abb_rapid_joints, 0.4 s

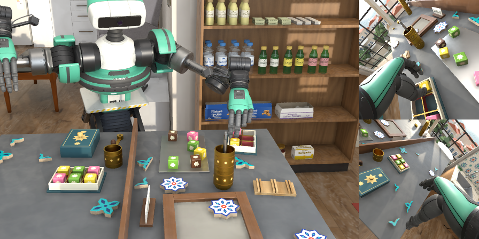R joints 139 90 -82 113 -88 94 -157, 445 -395 230, 0 0 -100, 100 0 0, 96, tips 15 -12 123, 21 106 124, 4 106 125, -13 107 122, -28 104 102. L joints 80 35 -35 74 59 -80 -3, 699 239 70, 3 -3 -100, -91 41 -4, 33, tips 15 -22 125, 24 -71 126, 6 -70 125, -10 -41 62, -22 -39 56. Torso joints 143. Base. Camera 1724 -333 602, -86 33 -39, 35 93 0
T_ROB_R: MoveAbsJ [138.7,90.2,-82.1,113.4,-88.2,94.1,-156.7], vmax, fine, tool0;
T_ROB_R: g_MoveTo 96.0;
T_ROB_R: Set_thumb [15.0,-12.0,123.1];
T_ROB_R: Set_index [21.1,105.6,124.2];
T_ROB_R: Set_middle [4.0,106.3,125.3];
T_ROB_R: Set_ring [-12.5,106.7,121.6];
T_ROB_R: Set_little [-28.1,104.4,102.2];
T_ROB_L: MoveAbsJ [80.0,35.3,-34.6,74.4,58.9,-80.4,-3.5], vmax, fine, tool0;
T_ROB_L: g_MoveTo 33.4;
T_ROB_L: Set_thumb [15.1,-22.5,124.7];
T_ROB_L: Set_index [23.8,-71.3,125.8];
T_ROB_L: Set_middle [6.2,-70.5,125.1];
T_ROB_L: Set_ring [-10.1,-41.0,61.6];
T_ROB_L: Set_little [-21.8,-39.3,55.7];
Set_torso [143.1];
Set_base [0.0,0.0,0.0];

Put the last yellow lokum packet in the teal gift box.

T_ROB_R: Set_thumb [14.9,-12.0,123.1];
T_ROB_L: MoveAbsJ [84.9,26.2,-42.3,77.2,36.7,-89.2,34.4], vmax, fine, tool0;
T_ROB_L: g_MoveTo 33.2;
T_ROB_L: Set_thumb [15.3,-22.4,124.6];
T_ROB_L: Set_index [23.8,-70.3,125.8];
T_ROB_L: Set_middle [6.3,-70.4,125.1];
T_ROB_L: Set_ring [-10.0,-39.7,65.9];
T_ROB_L: Set_little [-20.7,-38.7,59.4];
Set_base [0.1,0.0,0.0];
